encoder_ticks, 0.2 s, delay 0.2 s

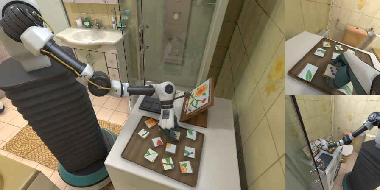R joints 31 20 43 -25 -85 141, 444 -563 21, 24 -30 -92, -77 -63 0, 29, tips 15 15 124, 15 74 125, 6 44 73, -10 40 65, -21 40 59. Torso joints 445. Base. Camera 108 -892 674, 34 67 -66, 88 -48 -4
2397,2276,2539,1765,1075,3650,29,15,15,124,15,74,125,6,44,73,-10,40,65,-21,40,59,445,0,0,2048

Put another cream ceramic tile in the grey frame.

2349,2287,2666,1780,1024,3591,13,16,32,122,17,61,123,6,44,69,-10,40,61,-20,41,55,445,0,0,2048
